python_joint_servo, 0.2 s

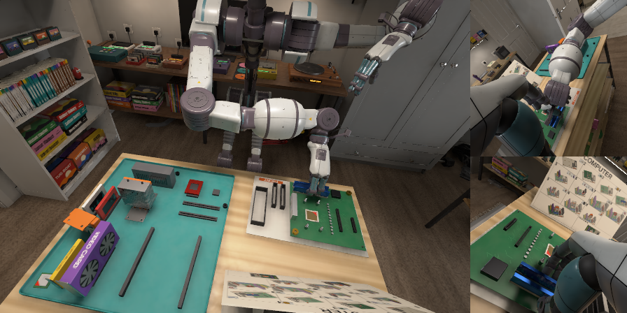R joints 93 -5 -94 97 33 -100 102, 556 318 61, 0 0 -100, 100 -5 0, 38, tips 21 29 153, 34 87 154, 9 87 154. L joints 121 119 -71 139 119 -74 -17, 331 429 385, 0 0 -100, -77 64 0, 119, tips 21 12 152, 34 -127 155, 9 -129 155. Torso joints 477. Base. Camera 1156 66 694, -74 -7 -67, -15 99 7
right.servo_j([1.615, -0.083, -1.641, 1.695, 0.581, -1.739, 1.787])
right.gripper.move(0.038)
right.move_thumb(0.021, 0.029, 0.153)
right.move_index(0.034, 0.087, 0.154)
right.move_middle(0.009, 0.087, 0.154)
left.servo_j([2.109, 2.070, -1.231, 2.422, 2.072, -1.292, -0.295])
left.gripper.move(0.119)
left.move_thumb(0.021, 0.012, 0.152)
left.move_index(0.034, -0.127, 0.155)
left.move_middle(0.009, -0.129, 0.155)
torso.move(0.477)
base.move(0.000, 0.000, 0.000)

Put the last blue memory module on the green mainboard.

right.servo_j([1.616, -0.083, -1.639, 1.688, 0.581, -1.734, 1.782])
left.move_thumb(0.022, 0.012, 0.153)
left.move_index(0.034, -0.128, 0.155)
